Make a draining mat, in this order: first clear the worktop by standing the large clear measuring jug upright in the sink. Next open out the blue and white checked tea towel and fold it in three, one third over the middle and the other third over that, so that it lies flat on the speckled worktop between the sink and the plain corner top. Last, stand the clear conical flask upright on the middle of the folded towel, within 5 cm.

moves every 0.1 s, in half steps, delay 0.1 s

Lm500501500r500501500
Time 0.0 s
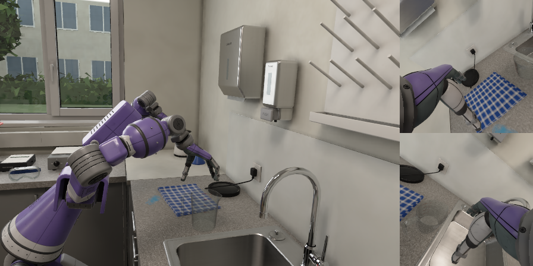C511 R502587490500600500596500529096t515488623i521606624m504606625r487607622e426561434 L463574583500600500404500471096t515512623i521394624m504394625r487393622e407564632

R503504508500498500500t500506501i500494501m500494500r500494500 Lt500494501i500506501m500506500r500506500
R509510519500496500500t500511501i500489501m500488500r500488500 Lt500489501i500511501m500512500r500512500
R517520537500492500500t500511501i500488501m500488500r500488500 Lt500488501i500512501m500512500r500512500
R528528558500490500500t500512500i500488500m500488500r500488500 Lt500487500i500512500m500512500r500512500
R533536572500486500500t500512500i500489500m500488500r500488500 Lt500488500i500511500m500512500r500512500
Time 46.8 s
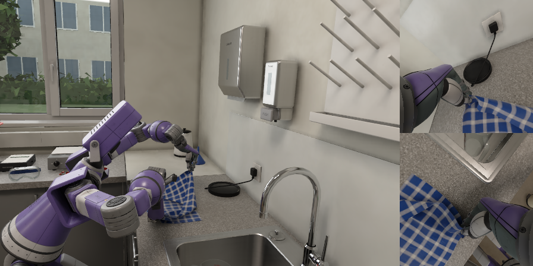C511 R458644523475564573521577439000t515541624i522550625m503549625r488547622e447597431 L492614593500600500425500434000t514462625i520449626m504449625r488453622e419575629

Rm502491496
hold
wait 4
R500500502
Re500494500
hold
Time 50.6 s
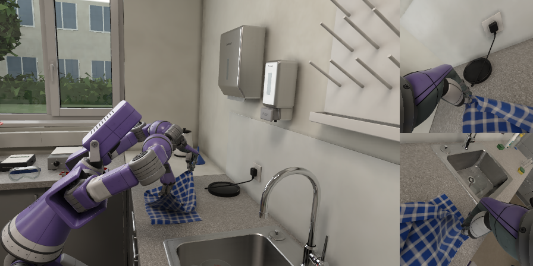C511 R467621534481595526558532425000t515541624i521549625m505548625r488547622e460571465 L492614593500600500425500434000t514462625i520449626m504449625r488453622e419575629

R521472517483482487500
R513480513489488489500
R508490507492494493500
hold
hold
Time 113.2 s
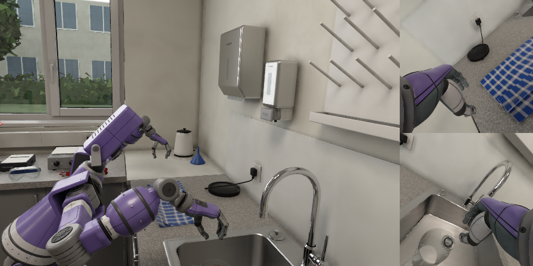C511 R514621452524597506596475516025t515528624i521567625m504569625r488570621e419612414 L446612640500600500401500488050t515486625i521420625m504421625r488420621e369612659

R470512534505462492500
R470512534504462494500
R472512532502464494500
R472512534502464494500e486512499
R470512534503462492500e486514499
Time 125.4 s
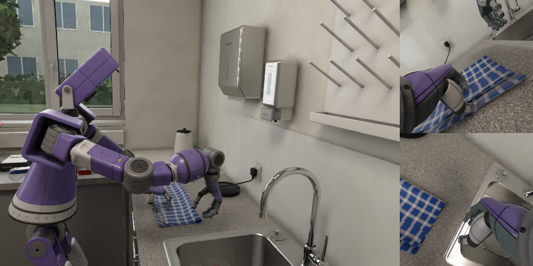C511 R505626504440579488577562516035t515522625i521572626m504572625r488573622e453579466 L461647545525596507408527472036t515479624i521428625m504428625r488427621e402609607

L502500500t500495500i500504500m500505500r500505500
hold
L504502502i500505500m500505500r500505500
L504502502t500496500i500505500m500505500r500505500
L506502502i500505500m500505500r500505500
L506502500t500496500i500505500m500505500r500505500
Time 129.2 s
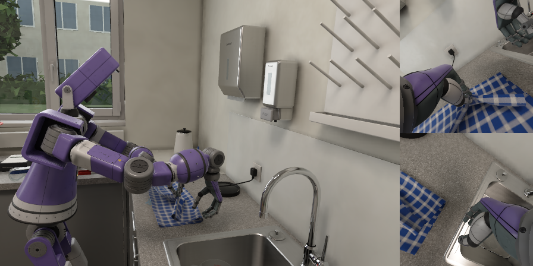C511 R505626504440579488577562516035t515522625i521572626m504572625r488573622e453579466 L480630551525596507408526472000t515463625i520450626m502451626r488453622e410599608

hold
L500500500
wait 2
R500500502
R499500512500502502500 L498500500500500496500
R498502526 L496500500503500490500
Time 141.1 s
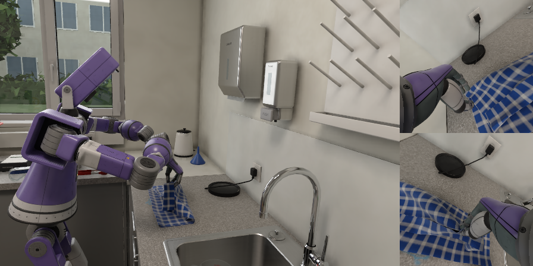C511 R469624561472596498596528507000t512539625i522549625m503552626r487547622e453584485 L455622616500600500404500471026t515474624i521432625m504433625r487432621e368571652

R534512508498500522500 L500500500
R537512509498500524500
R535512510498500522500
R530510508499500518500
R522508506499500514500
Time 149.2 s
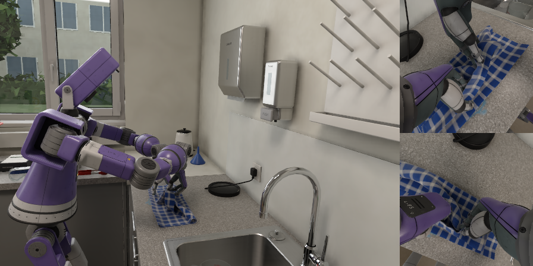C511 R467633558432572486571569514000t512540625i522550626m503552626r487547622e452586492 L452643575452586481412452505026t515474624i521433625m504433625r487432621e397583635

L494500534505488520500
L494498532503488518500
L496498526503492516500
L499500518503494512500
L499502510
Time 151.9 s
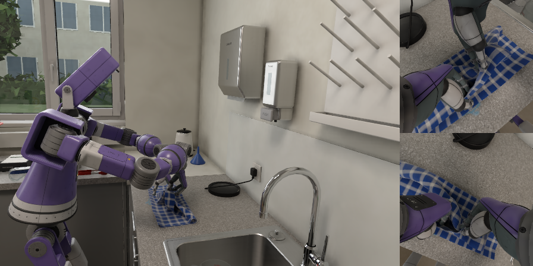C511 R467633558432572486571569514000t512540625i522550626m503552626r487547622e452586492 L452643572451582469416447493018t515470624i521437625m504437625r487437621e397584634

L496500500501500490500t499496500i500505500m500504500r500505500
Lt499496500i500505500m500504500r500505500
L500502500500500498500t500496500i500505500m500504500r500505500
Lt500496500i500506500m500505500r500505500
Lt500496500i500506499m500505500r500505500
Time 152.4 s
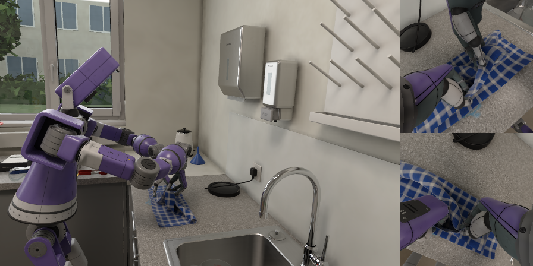C511 R467633558432572486571569514000t512540625i522550626m503552626r487547622e452586492 L452643572459586470411455492005t515464624i521445626m504443625r487445622e394584636

Lt500496500i500506499m500505500r500505500
Lt500495500i499505499m500505500r500505500
Lt500494500m500505500
Lt500493499i499503499m500505500
Lt500492498i500505498m500501499
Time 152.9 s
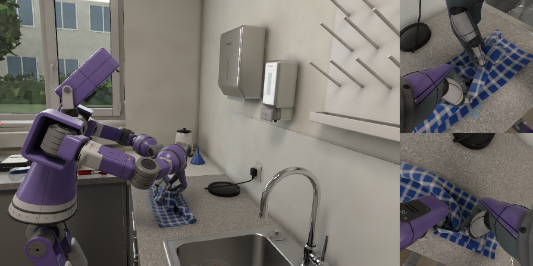C511 R467633558432572486571569514000t512540625i522550626m503552626r487547622e452586492 L452644572459586471411455492000t515463626i521449626m504450626r487452622e394584636

Li500506498m500501498
hold
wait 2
L500498506502500500500
L499496512
L499492518504500500500
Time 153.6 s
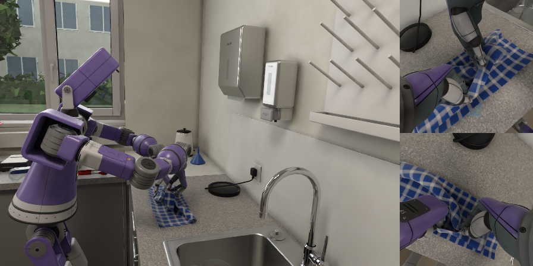C511 R467633558432572486571569514000t512540625i522550626m503552626r487547622e452586492 L452643573459586471411455492000t515462626i522450626m504450625r487453622e394584636

L500490522506498498500
L500490526508498499500
Rm502488494 L498492526508498501500
L496494530508500501500
L496494532508500499500
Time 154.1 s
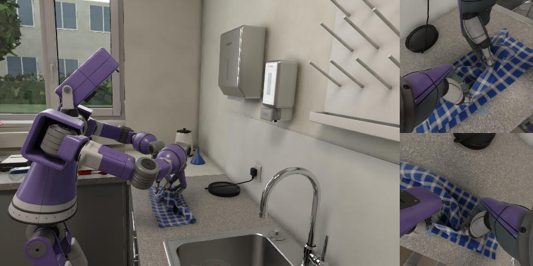C511 R466633559432572487570570515000t513540625i522550626m503552626r487547622e452586492 L452641578460588475411456488000t516462626i522448626m504450625r487453622e393582638

L496494534508498499500m500501500
R504498494498500500500 L496496536508498501500
L495496538508498501500
L496494536506498498500
L493494538506498498500e483484515
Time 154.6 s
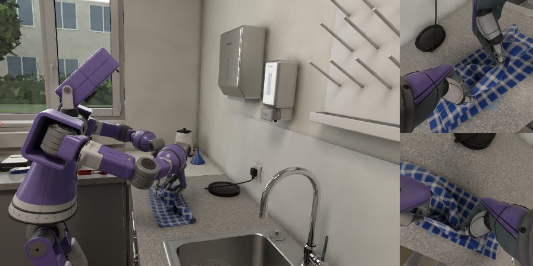C511 R466633559432572487570570514000t513540625i522550626m503552627r487547622e452586493 L452639586461590480411458485000t518462626i523447627m504451625r487453622e391580641

L493496538508498499500
L496496530506498498500
L496498524506498500500
L497500516
hold
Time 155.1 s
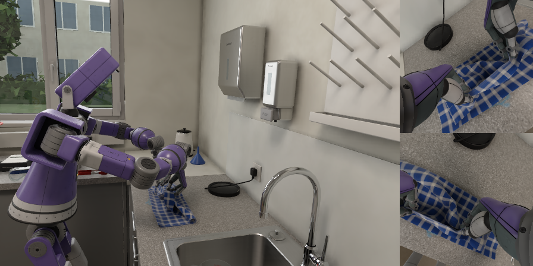C511 R466633559432572487570570514000t513540625i522550626m503552627r487547622e452586493 L451637592463591483410460482000t517462626i522449626m504451625r487453622e388577643

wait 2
L497502512
L496500522502498500500
L494498532
L491498539504498502500
L491498545506498502500
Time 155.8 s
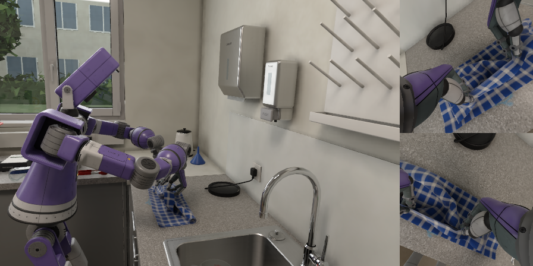C511 R466633559432572487570570514000t513541625i523550626m503552627r487547622e452586493 L451637595463591483410460481000t518462626i522448626m504451625r487453622e386576644

L490500551508496503500
L490500553
L488500555506496502500
L488500553508496503500t498494498
R511502481 L486502557
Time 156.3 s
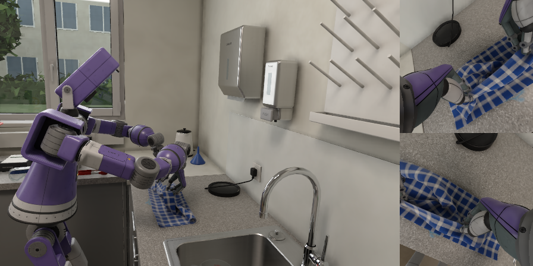C511 R465633561431572487570570516000t521543625i524555627m504543622r487547622e452586493 L449635603463591484411460478000t517460625i524446627m504450626r487453622e382575647

Rt495532484 L486502561508496503500
L486502563510496505500
L491500541
Rt488527486 L491500537506498502500
L492502532
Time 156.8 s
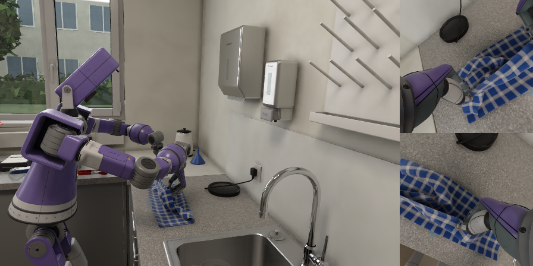C511 R466633561432572487570570516000t533547623i522553626m505541621r487547622e452586493 L448635613462591487412460476000t518460625i524446627m504450626r487453622e378573649

hold
hold
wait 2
L493504518
L495504510
L498502500
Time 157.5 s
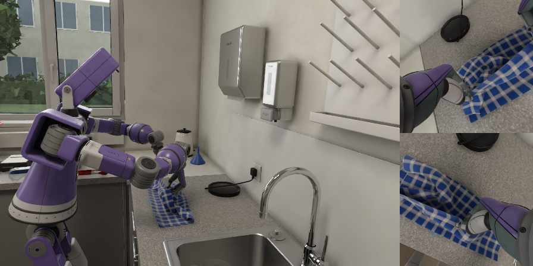C511 R465633561432572487570570517000t535547622i522552626m505540620r487547622e452586494 L448634613462592487412460475000t518459625i524446627m504450626r487453622e377573649

L501502492e512496497
L503500486
L505500484
L505500484
L503500488
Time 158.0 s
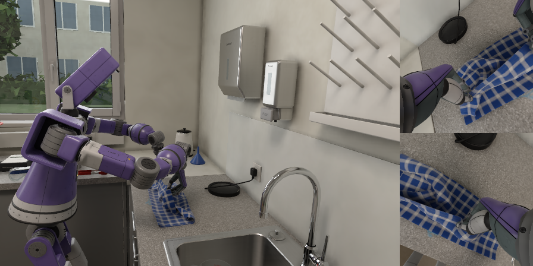C511 R466633559432572486570570515000t533548622i522551626m505540620r487547622e452586493 L449634609462592488412460474000t518460625i523447627m504450626r487453622e381573648

hold
L500500500
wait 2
R508492499500500494500 L508492505502500498500
R514480501501500488500 L516482507502500496500
R524468506503498482500 L525468510502500494500
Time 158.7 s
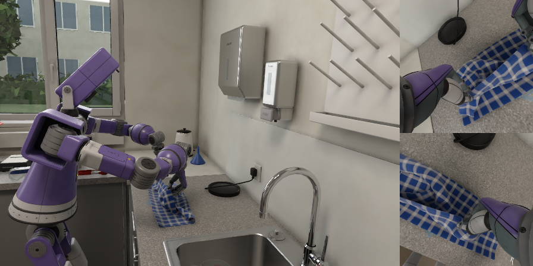C511 R467632559433573486571569515000t533548622i522551626m505540620r487547622e452586492 L450633607462592488412460474000t517460625i523447626m504450626r487453622e382573647

R530462508504498478500 L531458512503500492500
R534456508506500474500 L535452514503500490500
R532456508506500474500 L535456516503500490500
R532456508504498474500 L537456517505500488500
R534456508504498474500 L537456515505500488500
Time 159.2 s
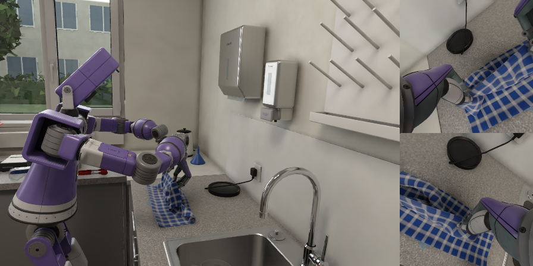C511 R474623562448585489583553518000t533548622i522551626m505540620r487547622e454581492 L458624610468594490410467473000t517460625i523447626m504450626r487453622e385570646

R537458509506498474500 L539456515505500486500
R539458509506498472500 L541458515505500484500
R539458509506500472500e508472495 L543458515505500482500e510482499
R537460509506500474500e506472494 L541460515505500482500
R539458509506498472500 L541460515505500482500
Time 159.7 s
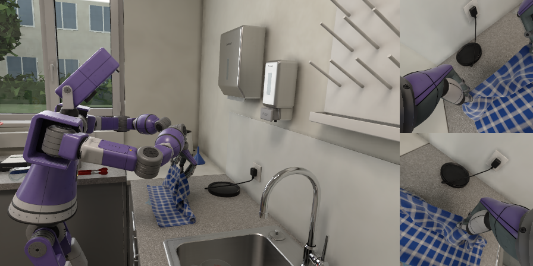C511 R484613565469595493592532522000t533548622i522551626m505540620r487547622e456575491 L468613614480598494406479472000t517460625i523447626m504450626r487453622e388566645

R537460509506498474500 L541460515505500484500
R532470506504498478500 L533468512505500486500
R524478504503500484500 L523476510505500488500
R514486501503500490500 L514488507
hold
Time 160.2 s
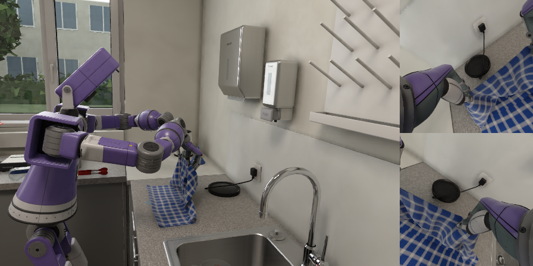C511 R493604567488599497596513525000t532548622i522551626m505540620r487547622e457570491 L478604617493600498404492472000t517460625i523448626m504450626r487453622e390564644

hold
hold
hold
hold
hold
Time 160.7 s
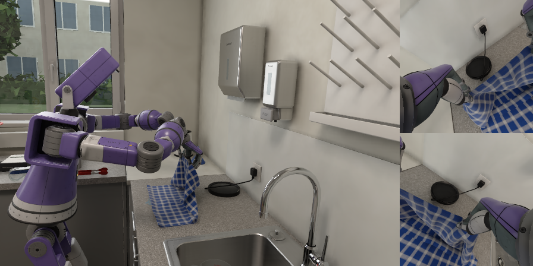C511 R493603568490599498596511525000t532548622i522551626m505540620r487547622e457570491 L479604617494600498404493472000t517460625i523448626m504450626r487453622e391564644

hold
hold
hold
hold
hold
R490504493 L488502497
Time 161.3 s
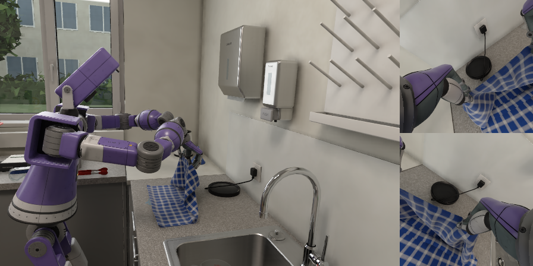C511 R493603568490599498596511525000t532548622i522551626m505540620r487547622e457570491 L479604617494600498404493472000t517460625i523448626m504450626r487453622e391564644

R477506488 L474506494500500498500
R459510483 L459510489
R447512480500502498500 L447512486500498496500
R443516480 L441514484
R445518480 L441518484502500498500
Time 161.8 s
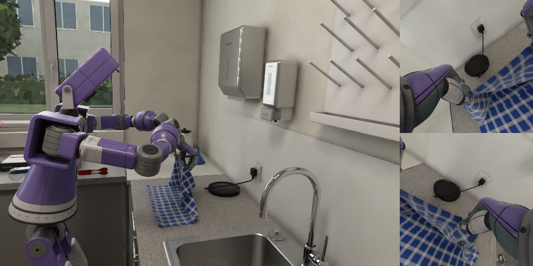C511 R486605565490600498596510525000t532548622i522551626m505540620r487547622e457573487 L471605615496600498404495471000t517461625i523448626m504450626r487453622e385565647

R449526482498500502500 L447526486500500502500
R453534483496500506500e497516484 L451534487498500506500
R455542483495500508500 L455540487497500508500
R457542483497500510500 L457542489497500510500e479504507
R457544483497500510500 L457542489497500510500
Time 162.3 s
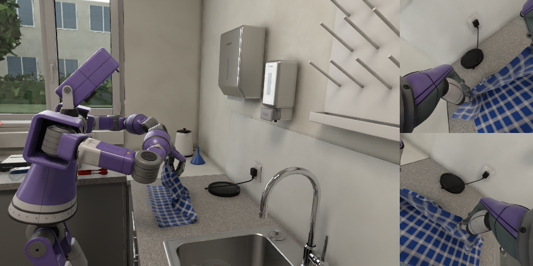C511 R473612561488599497596512525000t532548622i522551626m505540620r487547622e456578482 L458612611494600498405493471000t517461625i523448626m504450626r487453622e376567650

R461544485497502510500 L459542489497500510500
R467544488495502510500 L465542492497500508500
R473544488495500510500 L472544494497500508500
R481544491497500508500 L480544497497500508500
R484544493497500508500 L482544495499500510500
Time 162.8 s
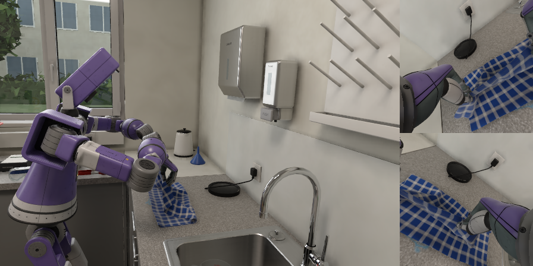C511 R463623558480598495595521525000t532548622i522551626m505540620r487547622e453584480 L448623608486599495405486471000t517461625i523448626m504450626r487453622e372569651

R486544493497500508500 L484542497499500508500
R486542493497500508500 L486542497497500508500
R487544491497502508500 L484544497497500508500
R488542493497502508500e492512493 L484542497497500508500
R488536493498500506500 L488536497498500506500
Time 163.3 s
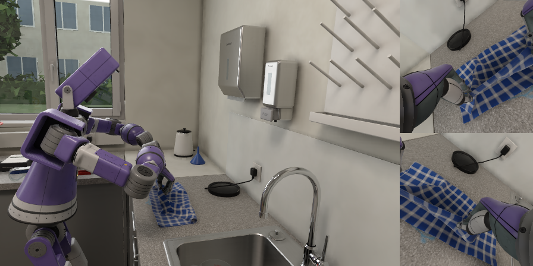C511 R459634557473596493593527524000t532548622i522551626m505540620r487547622e451590479 L444634606479598494407478472000t517461625i523448626m504450626r487453622e372573650

R492526493498500504500 L492526499500500504500
R496516496 L494514500
L498506500500500502500
L500502502
hold
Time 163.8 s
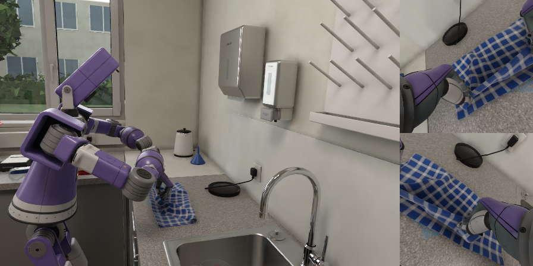C511 R457639557470595492592531524000t532548622i521551626m505540620r487547622e450592479 L442639606476597493407475472000t517461625i523448626m504450626r487453622e372575650

hold
R500500496500500494500
R498500496503500488500
R496498494504500478500
R494498494506502472500
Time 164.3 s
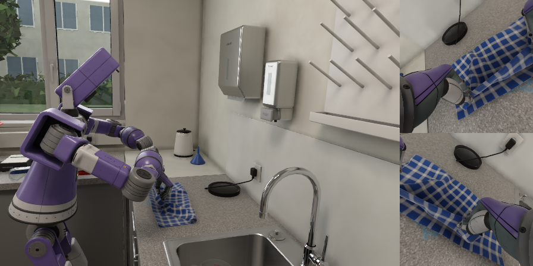C511 R457639557474596493593527525000t532548622i521551626m505540620r487547622e450592478 L442639606475597492407474472000t517461625i523448626m504450626r487453622e372575650

R494496496508502468500
R494498496508500468500
R494498496506500468500
R494498494506500468500
R494498496508502468500
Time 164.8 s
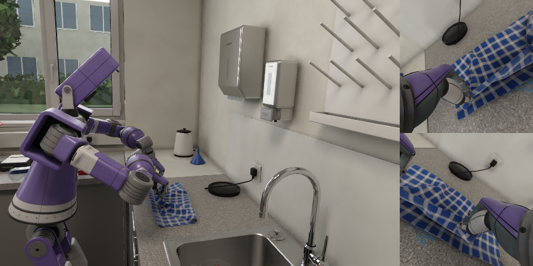C511 R456638556500600500597500526000t532548622i521551626m505540620r487547622e448594476 L442639606475597492407474472000t517461625i523448626m504450626r487453622e372575650

R494498496508502466500e496508500
R494500496508502466500
R494498496508500468500
R494500496506500474500
R496500496503500480500
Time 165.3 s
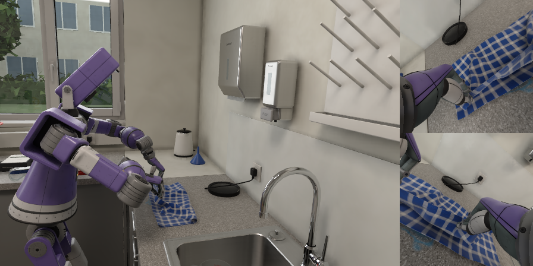C511 R455637556527596508593471524000t532548622i521550626m505540620r487547622e447597476 L442639606475597492407474472000t517461625i523448626m504450626r487453622e372575650

hold
hold
hold
R504502498497502508500t488528485i497477489 Lt499486495i498512496m500504498
R506504498497502516500t488529484i497477488 Lt501474489i497518492m501508496
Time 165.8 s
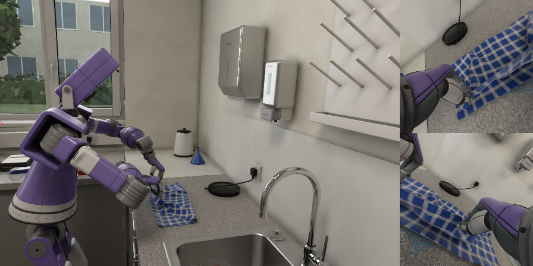C511 R455637556536593509590463524000t532548622i521550626m505540620r487547622e446598476 L442639606475597492407474472000t517461625i522448626m504450626r487453622e372575650

R510506499494500524500 L502502502t503464481i496524488m501511494
R512508499492500530500m500499500e510484497 Lt503463480i496525487
R514508501490502533500e512482499 L502504502
R512508501490502533500e508484501
R512506501492500532500e506488500 L502502502t503465481
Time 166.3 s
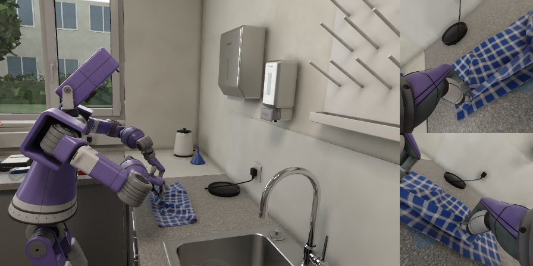C511 R456639557515599504596485525000t532548622i521551626m505540620r487547622e448596476 L442640606475597492407474472000t517458624i522448626m502453624r487453622e372575650

R512508501492500532500t489528484e506488502
R512510499490500533500 L502504502
R512508501492500532500
R510508501492502528500
R508506501494502522500i497476488 L502502502
